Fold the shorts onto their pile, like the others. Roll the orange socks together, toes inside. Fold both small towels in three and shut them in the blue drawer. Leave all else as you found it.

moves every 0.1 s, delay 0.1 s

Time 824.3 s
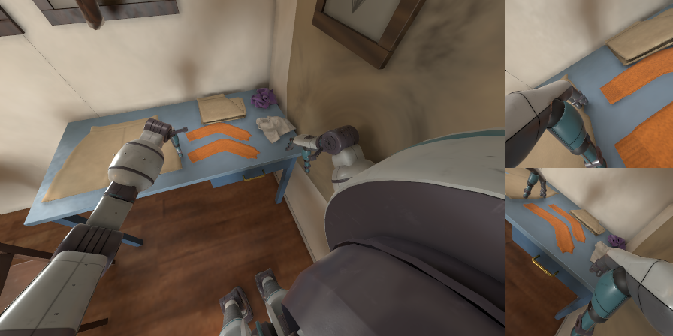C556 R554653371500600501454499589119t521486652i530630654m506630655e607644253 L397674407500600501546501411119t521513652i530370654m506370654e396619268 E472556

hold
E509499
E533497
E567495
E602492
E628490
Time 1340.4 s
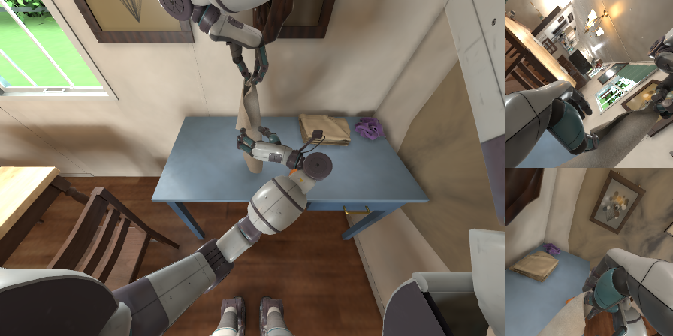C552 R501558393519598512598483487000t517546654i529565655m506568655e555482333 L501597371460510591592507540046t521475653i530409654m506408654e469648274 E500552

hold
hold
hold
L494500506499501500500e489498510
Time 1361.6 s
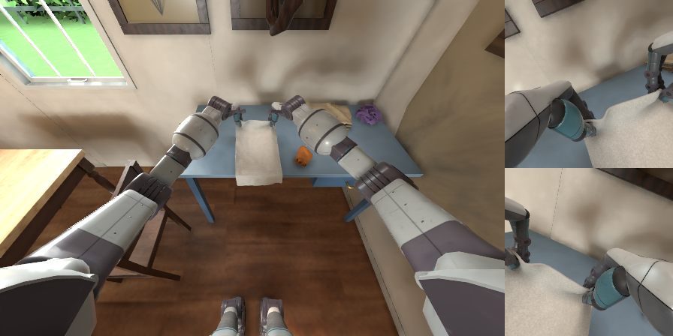C552 R528648456480596519499480598000t522546654i531566655m506565654e597604319 L482648456521596519500520402000t523455655i532437655m506442653e420614316 E500552

R499500528e478488517 L500500527
R499500527e478488516 L500500526
R499500525e477487515 L500499525
R500499523e477486514 L501499524
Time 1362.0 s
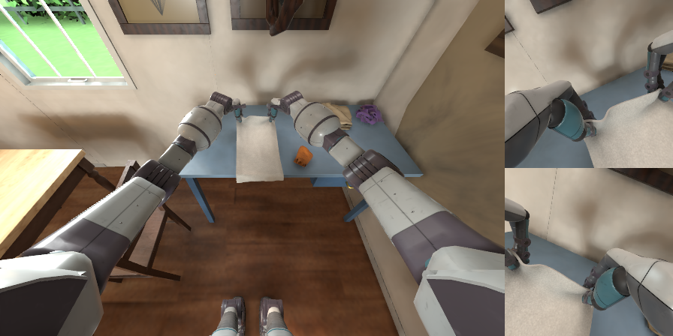C552 R528648468479596519499480598000t522546654i531566655m506565654e587599326 L482649467521596520500520402000t523455655i532437655m506442653e427607324 E500552

R500498520e479487512 L501499521
R500500513e486492508 L500500512
Re495498503 L499501504
hold
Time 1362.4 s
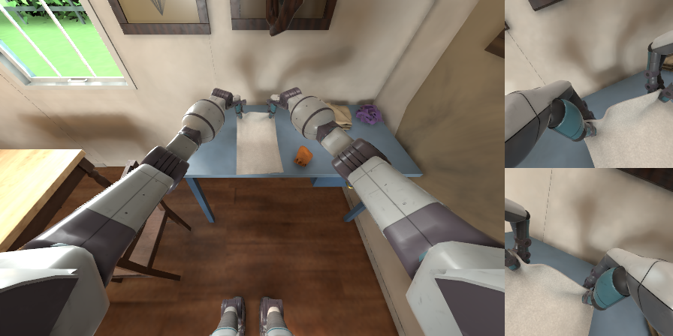C552 R528649476479596519499480598000t522546654i531566655m506565654e579594332 L482649475521596520500520402000t523455655i532437655m506442653e434600330 E500552

R500496500
R500498500501500500500
hold
hold
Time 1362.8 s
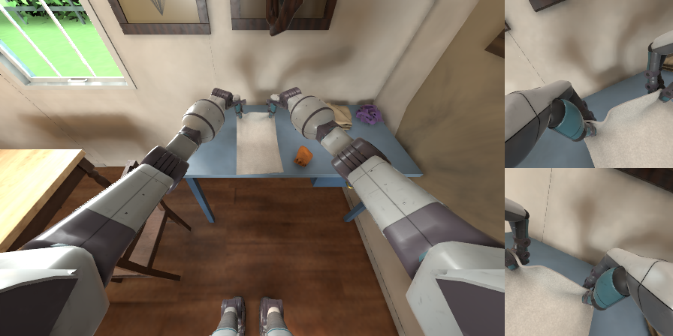C552 R528648476480596520499480598000t522546654i531566655m506565654e579593332 L482648475521596520501521402000t523455655i532437655m506442653e434600330 E500552

hold
hold
hold
hold
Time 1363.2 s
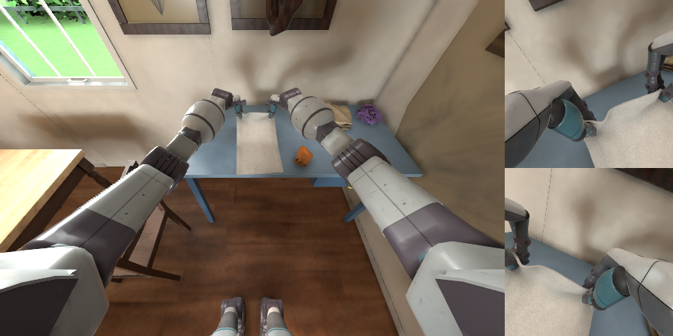C552 R528648476480596520499479598000t522546654i531566655m506565654e579594331 L482649475521596520501521402000t523455655i532437655m506442653e434600329 E500552

hold
hold
hold
hold
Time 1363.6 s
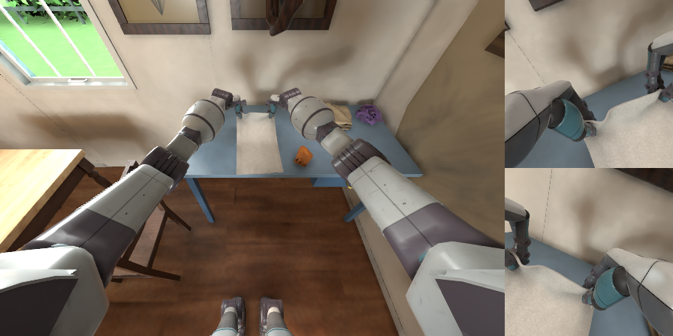C552 R528648476480596520499479598000t522546654i531566655m506565654e579594331 L482649475521596520501521402000t523455655i532437655m506442653e434600330 E500552

hold
hold
R501502493503500501500 L500501493503500500500
R501504486506500501500 L499503485506499501500
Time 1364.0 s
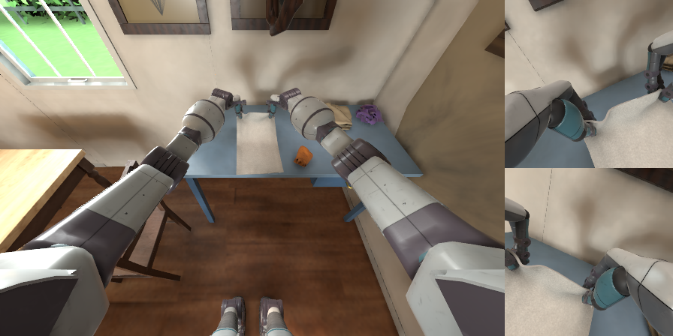C552 R528648476479596520499479598000t522546654i531566655m506565654e579594331 L482649475521596520501521402000t523455655i532437655m506442653e434600330 E500552

R501508479508500501500 L499506478508499501500
R499506479509499501500 L500504478509499500500
R500506480509499500500 L499504478509500500500
R500510480509499500500 L500509477509500500500
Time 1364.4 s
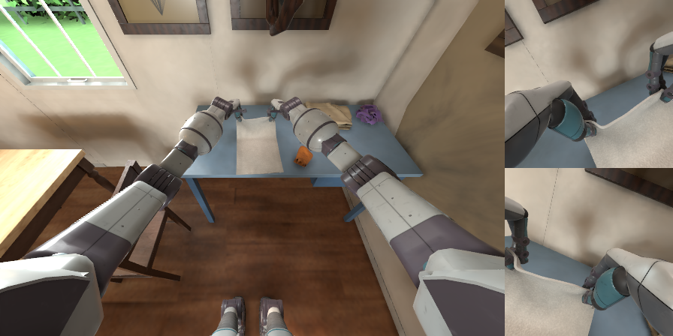C552 R528650469479593529499470595000t522546654i531566655m506565654e588603324 L481650469520593530502530405000t523455655i532437655m506442653e427611321 E500552

R500512479509499501500 L500511476509499500500
R500512478510499501500 L500511476510499500500
R500512477510499501500 L501511475510499500500e493528467
R500514476510499500500 L501514474511499500500
